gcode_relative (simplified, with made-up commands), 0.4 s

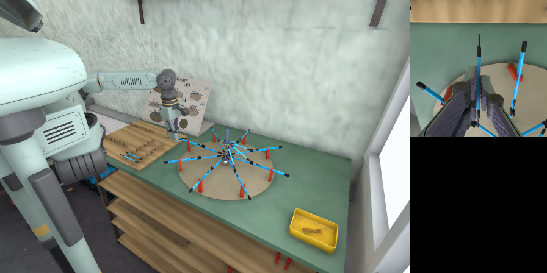R 611 8 115, 0 -6 -100, 100 1 0, 3. Base. Camera 25 -530 562, 73 48 -50, 54 -84 -1

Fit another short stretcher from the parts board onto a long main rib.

G91 G1 X49.1 Y-82.2 Z22.0 A-8.6 B-0.3 C0.0 S0.0
